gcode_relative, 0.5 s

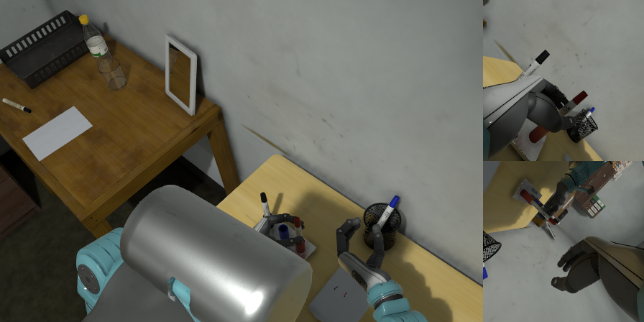R 458 -32 965, 96 29 0, -29 96 -1, 24, tips 15 27 125, 21 66 125, 4 66 125. L 439 131 826, 52 -85 2, -85 -52 0, 23, tips 15 -27 124, 21 -66 125, 4 -66 125. Base. Camera 1 -228 1836, 42 47 -78, 60 -79 -16

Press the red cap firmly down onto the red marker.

T1 G91 G1 X0.0 Y0.0 Z0.0 A0.0 B0.0 C0.0 S23.9
T2 G91 G1 X-3.1 Y-19.4 Z50.9 A0.1 B0.1 C-15.1 S23.2
